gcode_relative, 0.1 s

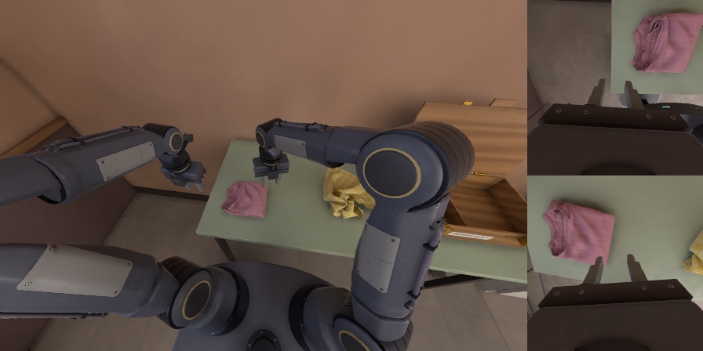R 425 47 128, 0 -1 -100, 33 -94 1, 44. L 346 293 160, 9 -1 -100, -5 -100 1, 35. Base. Camera 46 13 651, 61 9 -79, 15 -99 0

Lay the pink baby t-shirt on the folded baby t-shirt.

T1 G91 G1 X-0.9 Y1.8 Z-4.4 A0.0 B-0.1 C-1.0 S40.5
T2 G91 G1 X3.2 Y-2.5 Z-1.4 A-0.3 B0.0 C-3.5 S40.2
